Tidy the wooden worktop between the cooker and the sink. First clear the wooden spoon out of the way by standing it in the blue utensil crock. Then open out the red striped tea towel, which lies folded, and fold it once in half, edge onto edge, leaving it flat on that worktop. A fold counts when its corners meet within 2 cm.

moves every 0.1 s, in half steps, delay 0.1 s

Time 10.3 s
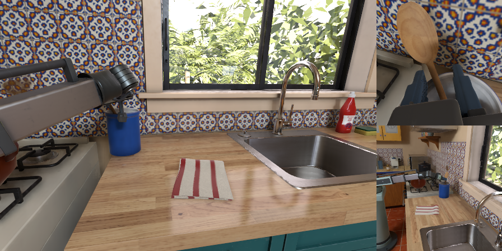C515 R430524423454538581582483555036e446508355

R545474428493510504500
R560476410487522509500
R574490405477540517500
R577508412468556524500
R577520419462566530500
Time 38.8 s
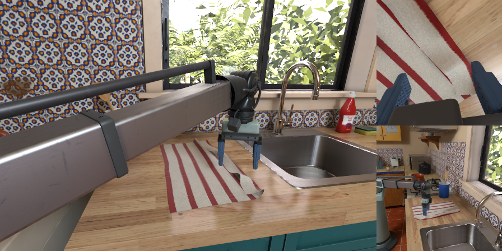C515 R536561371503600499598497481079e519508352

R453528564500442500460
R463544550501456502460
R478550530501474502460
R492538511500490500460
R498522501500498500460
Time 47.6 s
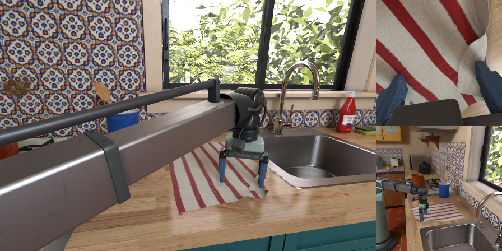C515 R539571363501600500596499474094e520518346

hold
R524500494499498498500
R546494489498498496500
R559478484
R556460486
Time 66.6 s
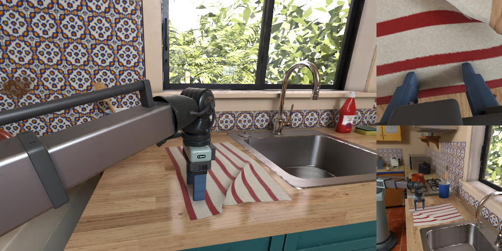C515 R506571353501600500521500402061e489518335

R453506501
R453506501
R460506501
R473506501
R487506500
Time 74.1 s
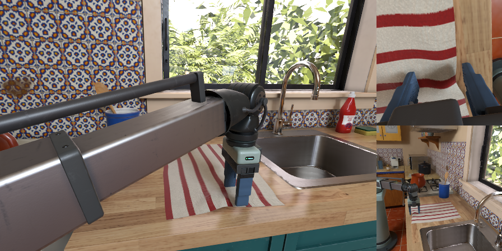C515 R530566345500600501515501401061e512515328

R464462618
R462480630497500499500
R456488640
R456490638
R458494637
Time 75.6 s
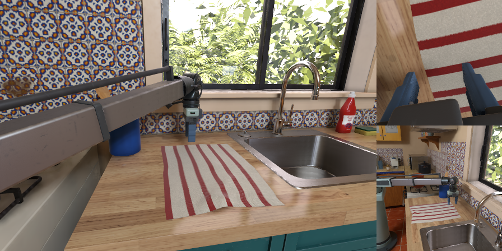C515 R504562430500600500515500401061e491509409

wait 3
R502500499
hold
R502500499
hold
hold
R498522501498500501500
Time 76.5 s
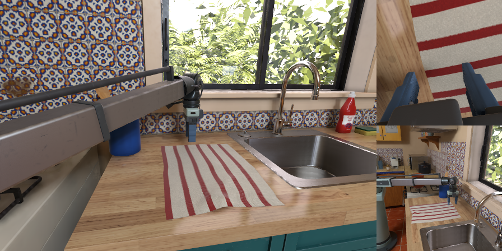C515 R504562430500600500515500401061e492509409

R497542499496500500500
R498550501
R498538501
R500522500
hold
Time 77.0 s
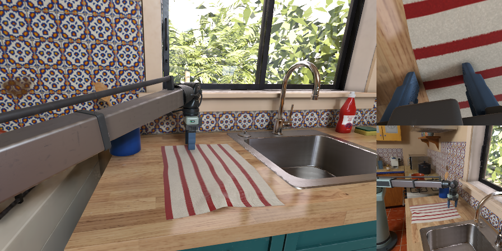C515 R504571430500600498515498401061e491517410

hold
hold
R500504500
R500506500
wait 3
R500508496500500500460
R501508490500500500460
R502506487498500501460
R502506487
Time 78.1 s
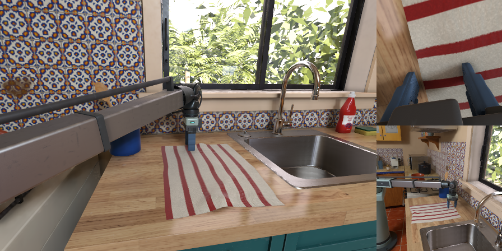C515 R504572429500600498515498401061e491517409

R503506485
R501506486500500500466
R501506490
R500508496
hold
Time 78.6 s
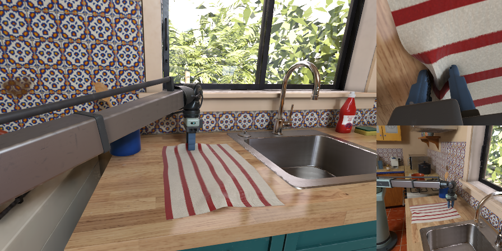C515 R505572426500600498515498401023e492517406

R498508501500500500497
hold
hold
hold
R499504503503500501491
R499500503505500502491
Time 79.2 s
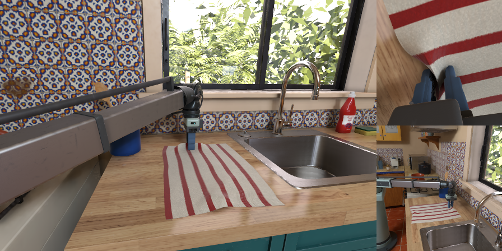C515 R505572426500600498515498401013e492517406

R499500503
R498500501503500501495
hold
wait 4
R499500503
hold
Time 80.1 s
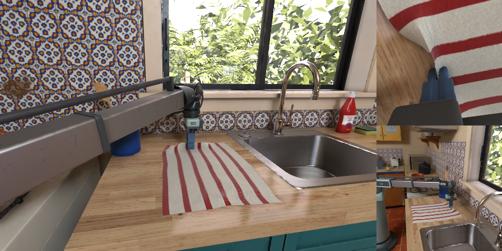C515 R505571426500600500515500401002e492517405

hold
hold
R502482483
R507464462
R511458432
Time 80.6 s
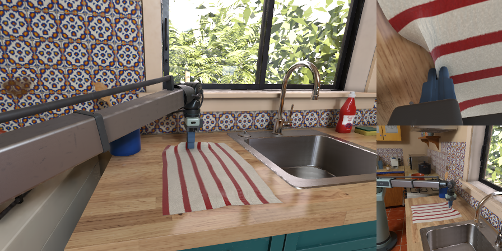C515 R505571425500600500515500401002e492516404

R512468414
R516480400499500498500
R516490400
R515496398
R514498397
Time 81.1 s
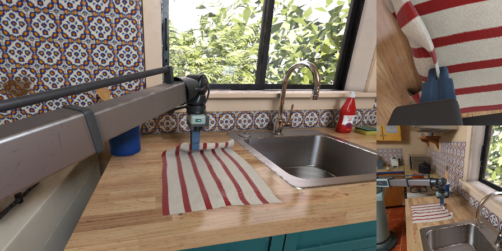C515 R509563401500600500515500401002e494510384

R515500398
R516502400
R516502400
R517502397
R515502398
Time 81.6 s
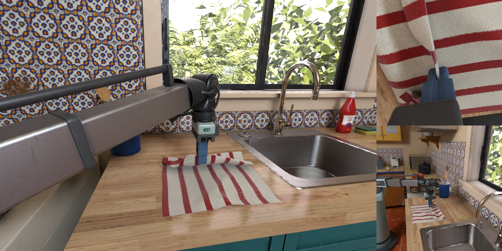C515 R513563375500600500515500401002e496510359

R514504399
R514510401
R515518406
R513530424
R507538451
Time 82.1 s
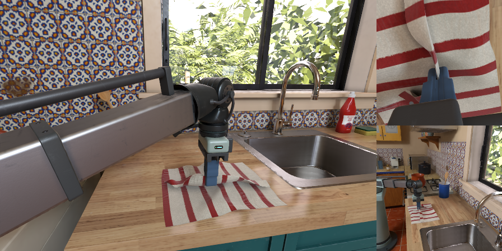C515 R516566350500600500515500401002e499513335

R504528477
hold
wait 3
R500500500
hold
R500496500
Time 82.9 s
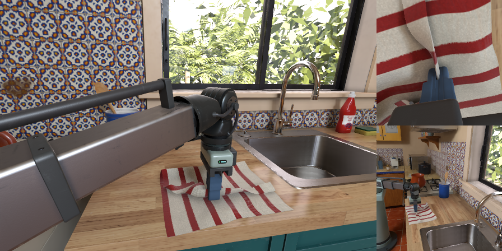C515 R517571346500600500515500401002e499517328

R500476496500496500500
R501456490500492500500
R501446477500488500500
R501458468498486501500
R501496465498486501500
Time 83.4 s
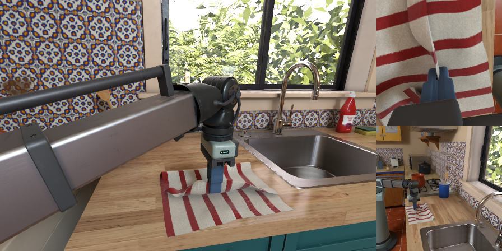C515 R517563344500600500520500402002e499511327

R503536471501490502500
R501552481
R500544491500498500500
R501528497
hold
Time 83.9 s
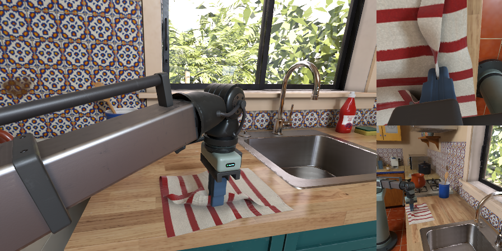C515 R518569337500600500527500404002e500516321

hold
hold
hold
hold
R500500500500500500540
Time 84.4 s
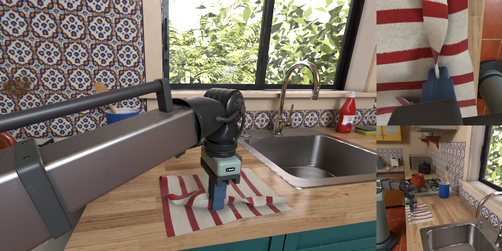C515 R518570337500600500527500404002e500517321

R501500497500500500540
R502500495500500500540
R504500491500500500540
R504500486500500500540
R506500478500500500540
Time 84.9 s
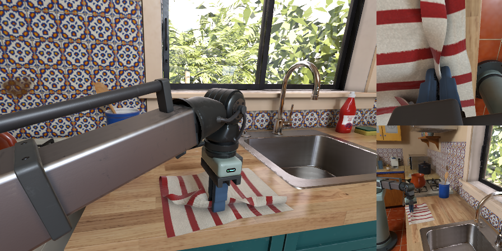C515 R518570336500600500527500404012e500517320

R508500473500500500540
R510500467
R509500466
R508500464
R509498463
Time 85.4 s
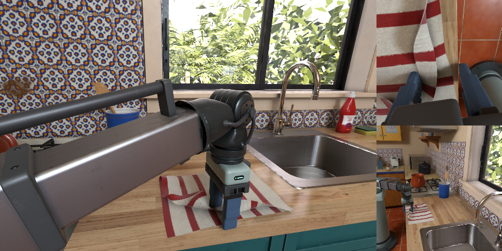C515 R520570329500600500527500404057e501517313

R512480459
R513462457
R510448467
R504446482
R501464493
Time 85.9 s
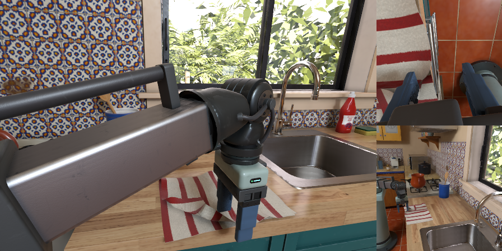C515 R523564319500600500527500404061e504512304

hold
hold
hold
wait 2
R500500512500488500529
R498500526500474500500
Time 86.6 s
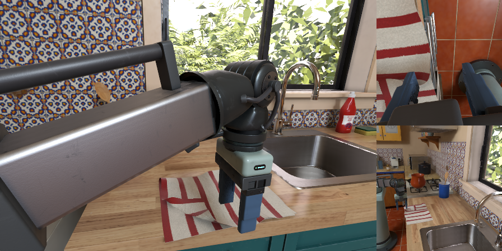C515 R523559318500600500527500404061e504508304

R497498540500456500500
R495498550500444500500
R495498562500432500500
R495498566500426500500
R494498569500424500500
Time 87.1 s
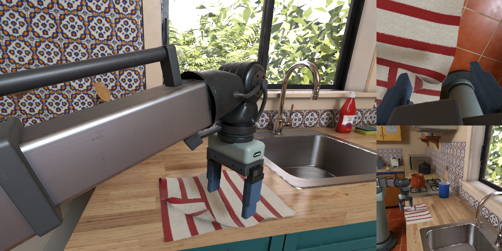C515 R522559329500600500563500422085e503507314

R494498569500424500500
R494498569500424500500
R494500572500422500500
R492514577502424499500
R493532579502430499500
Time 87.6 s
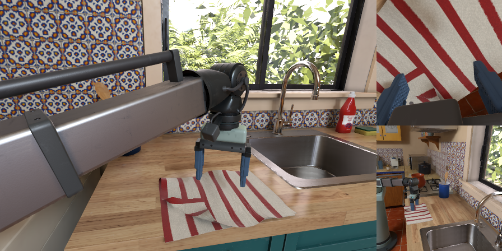C515 R520558347500600499598500480090e503506330

R493546575500442500500
R493552558500460500500
R493548538500476500500
R496538518
R500518504500498500500
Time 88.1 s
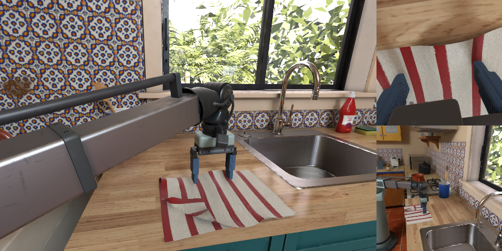C515 R519569363500600500597500524090e501516345

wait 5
R502504499
R502506499
hold
hold
R500506504
R497506520
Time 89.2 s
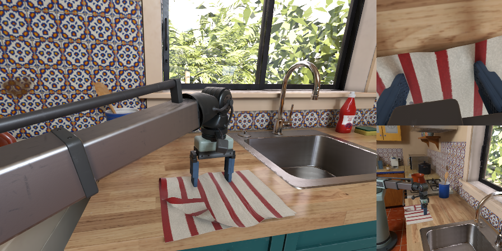C515 R519571364500600500597500525090e502518346

R495506537
R491506550
R490506560
R488506566
R489506563
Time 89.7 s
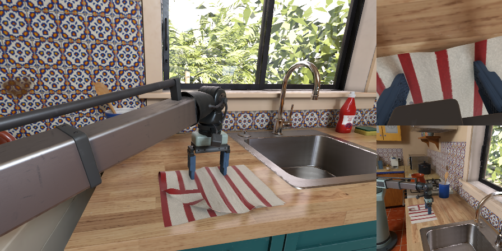C515 R517571373500600499597500525090e501518355

R490508560
R490508553
R492506541
R495506528
R497506515
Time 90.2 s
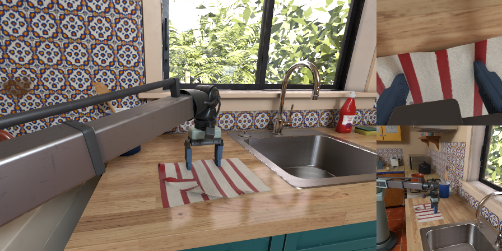C515 R514571387500600499597500525090e499518367

hold
R499506503
hold
R499504503
R499494503
R498480501
R492464498
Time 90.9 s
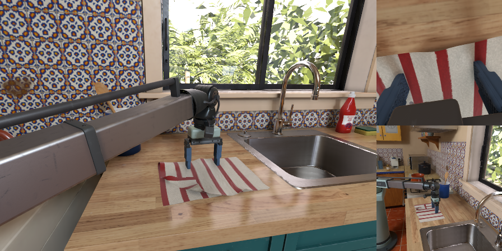C515 R514571388500600500597500525090e499517369

R489462497
R492476498
hold
hold
R491498496500514500460
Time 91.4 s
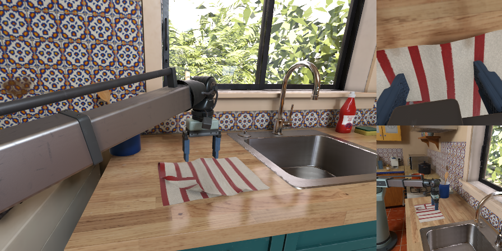C515 R513565388500600500597500525090e497512369

R481496490500532500460
R469494480500552500460
R462494475500564500500
R456494474500572500460
R454494475500576500460
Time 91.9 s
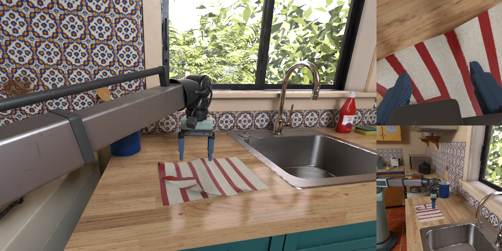C515 R507564384500600500600500492076e492511365

R454494475500576500460
R453494473500576500460
R456494474500576500460
R456494474500576500460
R454494475499576498500
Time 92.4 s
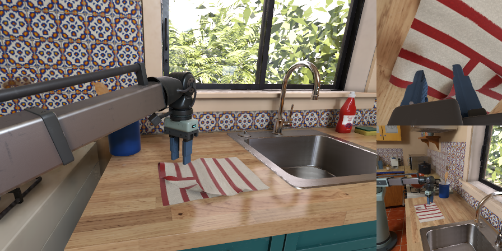C515 R495562378500600499573499431032e481510358

R456498474500572500500
R462520475500558500500
R472544479500540500500
R484550488498520501500
R494542494
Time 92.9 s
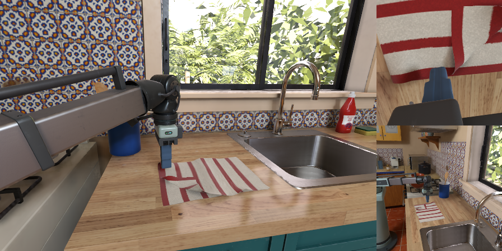C515 R486564372501600499528499404000e471513352

R500524500500500500500
hold
hold
R500502500
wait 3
R500504500500500500540
R501504497500500500540
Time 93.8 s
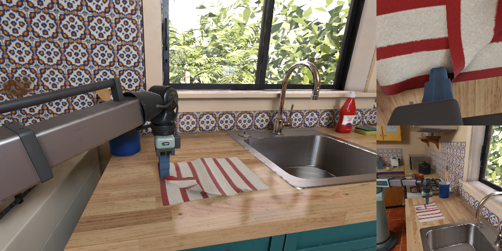C515 R484571371500600499523499403000e470518351

R502502492500500500540
R504502486500500500540
R504504482500500500540
R504504482500500500540
R504504482500500500540
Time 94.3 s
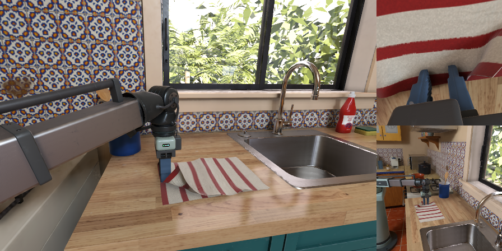C515 R485571368501600499523499403030e471518349

R504504482500500500540
R503504480500500500540
R506504481498500501540
R506504481498500501533
R504504482
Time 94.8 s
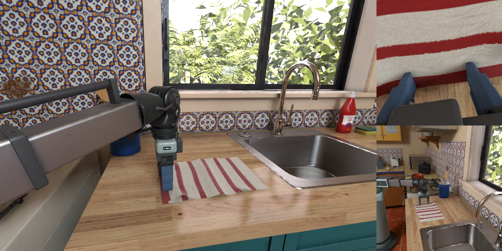C515 R486571363500600499523499403070e471518344

R504504482
R503504485
R502504487
hold
hold
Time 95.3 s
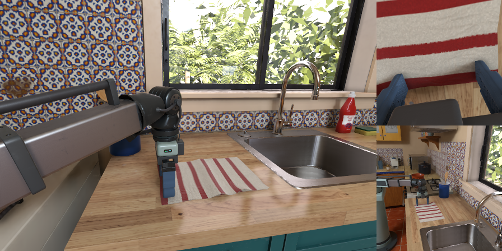C515 R487571360500600499523499403094e472518340

hold
R501480497
R504456498
R512428498500500500500
R526412497
